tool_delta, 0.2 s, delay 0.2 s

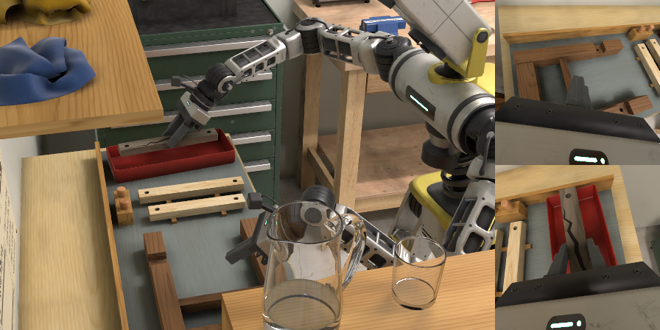R -203 962 1698, -65 73 -22, -33 0 94, 35. L -26 906 1139, -73 67 15, 20 0 98, 0. Base. Camera 1910, 0 52 85, 100 0 0

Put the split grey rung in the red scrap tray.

R494499507500500500466 L500500500 B500500500
